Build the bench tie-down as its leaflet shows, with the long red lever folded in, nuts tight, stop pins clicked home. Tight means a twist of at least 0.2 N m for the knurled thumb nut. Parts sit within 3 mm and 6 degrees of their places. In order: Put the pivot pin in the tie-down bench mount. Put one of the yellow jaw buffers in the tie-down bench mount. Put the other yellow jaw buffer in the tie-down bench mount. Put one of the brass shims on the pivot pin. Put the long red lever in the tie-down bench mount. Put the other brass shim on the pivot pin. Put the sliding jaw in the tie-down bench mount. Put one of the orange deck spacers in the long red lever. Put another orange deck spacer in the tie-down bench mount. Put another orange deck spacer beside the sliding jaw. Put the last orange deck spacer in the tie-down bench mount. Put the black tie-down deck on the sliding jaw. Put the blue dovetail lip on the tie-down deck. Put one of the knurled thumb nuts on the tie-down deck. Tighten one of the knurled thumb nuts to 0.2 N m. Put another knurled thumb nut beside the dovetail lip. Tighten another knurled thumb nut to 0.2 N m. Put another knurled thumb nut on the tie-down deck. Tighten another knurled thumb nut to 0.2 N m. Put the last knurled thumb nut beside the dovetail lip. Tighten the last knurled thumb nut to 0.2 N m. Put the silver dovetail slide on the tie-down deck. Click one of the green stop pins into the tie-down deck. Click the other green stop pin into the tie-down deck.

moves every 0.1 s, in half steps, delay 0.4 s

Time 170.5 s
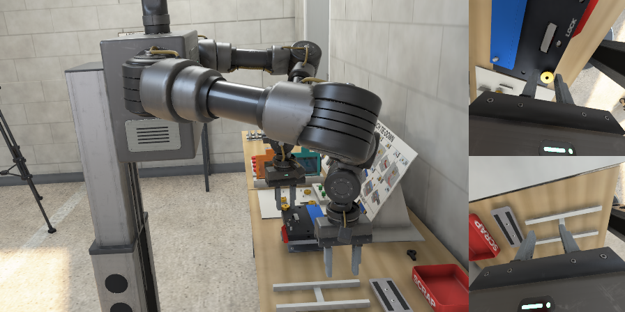C519 R549639450501600500400501497047e534540399 L530643542500600500403500474031e551540588

L498500500500386500500
L500500500500388500500
L500500500500386500500e497512507
L500500500500386500500
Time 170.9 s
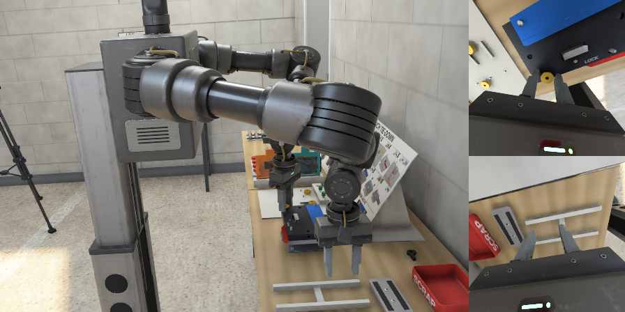C519 R550639450501600500400501497047e534540399 L530643542500600500450500413031e551543590

L498500500500388500500
L500500500500386500500
L500500500500386500500e497512503
L500500500500386500500
